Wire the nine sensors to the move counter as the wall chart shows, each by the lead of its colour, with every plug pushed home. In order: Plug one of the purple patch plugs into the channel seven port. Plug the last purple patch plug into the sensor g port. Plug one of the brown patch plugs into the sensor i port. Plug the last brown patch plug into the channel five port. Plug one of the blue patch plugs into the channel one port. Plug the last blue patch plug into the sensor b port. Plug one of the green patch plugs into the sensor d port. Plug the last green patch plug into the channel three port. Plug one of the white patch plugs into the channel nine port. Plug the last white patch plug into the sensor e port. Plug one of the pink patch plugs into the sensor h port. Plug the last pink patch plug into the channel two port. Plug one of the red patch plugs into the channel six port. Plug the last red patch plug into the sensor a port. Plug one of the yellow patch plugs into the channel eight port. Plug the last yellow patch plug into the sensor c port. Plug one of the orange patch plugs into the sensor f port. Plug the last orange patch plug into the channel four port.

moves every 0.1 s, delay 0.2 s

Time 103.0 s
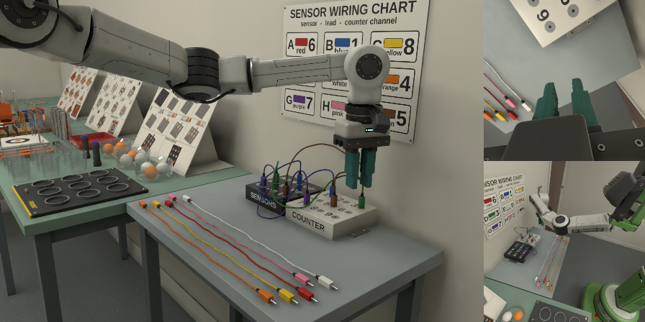C516 R550572439507598483595499532021e467526468

R472516455470489488500e441566483
R474520458471488487500
R476523463472488486500e437568453
R481526469476488486500e442557446
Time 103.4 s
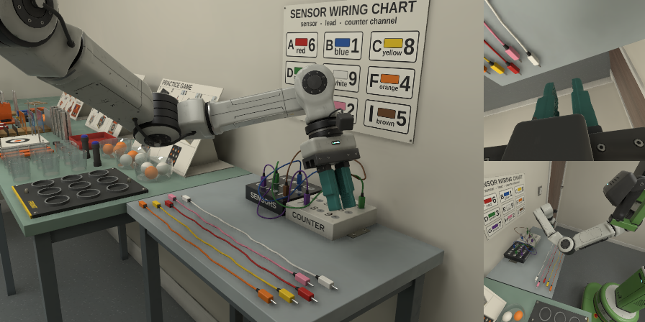C516 R539579421529580447588500547021e442553462

R487528477481490488500e455545443
R492526486488494492500e473530453
R496521493494497496500e488515473
R498514498e496505490
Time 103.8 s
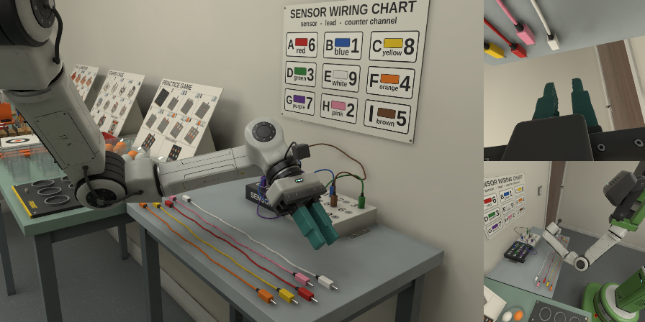C516 R532590411549556433581500559021e423573439

R499507500
hold
hold
hold
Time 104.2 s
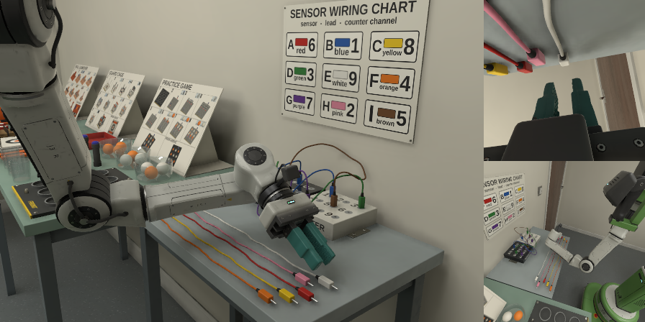C516 R532594411550554433580500560021e422575436

hold
R500499500
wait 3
R504505500500499500497
R507512499
R506516499500499500507
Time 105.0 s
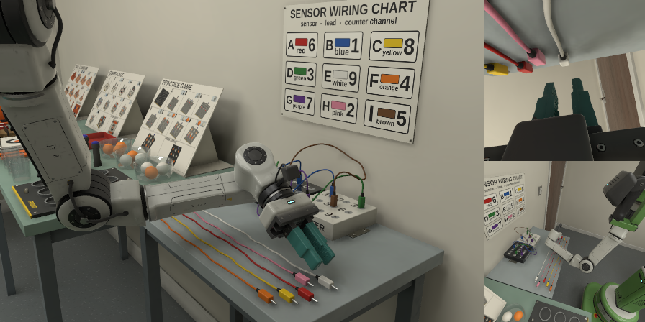C516 R532594411550554433580500560021e422575436

R502515500
R500510501
R500505502
R500502503
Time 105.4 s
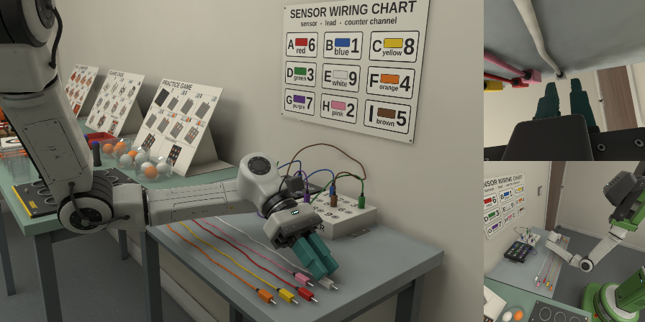C516 R534601411551554433579500561018e423575434

R499501503
hold
R499500501
R499500500500500500482
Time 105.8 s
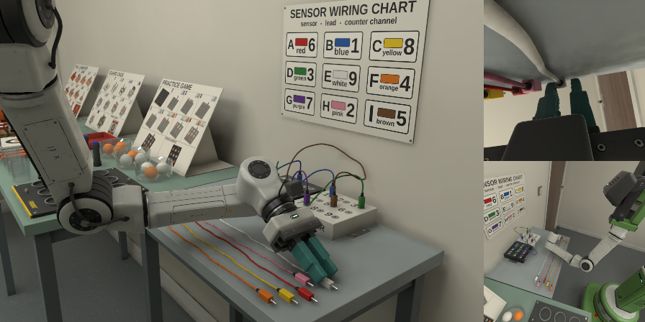C516 R534601412551554433579500561018e423575435

hold
hold
hold
hold
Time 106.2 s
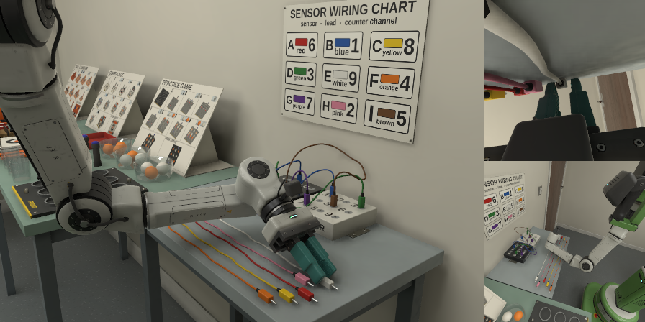C516 R534602412551554433579500561018e423575434

hold
hold
hold
R500491501502500501500
R501480502504501503500
